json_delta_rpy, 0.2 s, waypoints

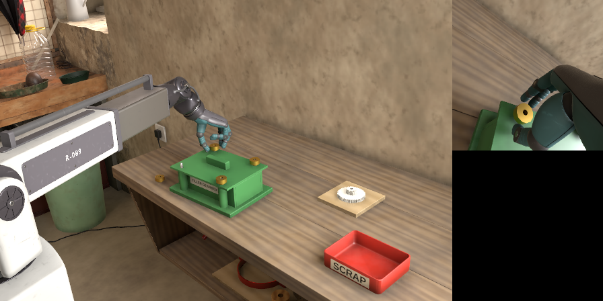R 823 130 105, 1 0 -100, 91 -42 0, 36, tips 15 22 122, 24 73 123, 6 73 123, -8 31 78, -18 32 70. Base. Camera -258 -791 743, 70 57 -42, 60 -79 -7

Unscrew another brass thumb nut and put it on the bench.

{"arm": {"position": {"x": -0.4, "y": 0.8, "z": -0.1}, "rotation": {"roll": 0.0, "pitch": 0.0, "yaw": -11.0}, "thumb": {"thumb_x": 0.1, "thumb_y": 0.0, "thumb_z": 0.0}, "index": {"index_x": 0.0, "index_y": -0.1, "index_z": 0.0}, "middle": {"middle_x": 0.2, "middle_y": 0.0, "middle_z": -0.8}, "ring": {"ring_x": -0.1, "ring_y": -0.3, "ring_z": -0.7}, "little": {"little_x": 0.2, "little_y": 0.2, "little_z": 0.6}}, "base": {"forward": 0.0, "left": -0.1, "turn_left": 0.0}}
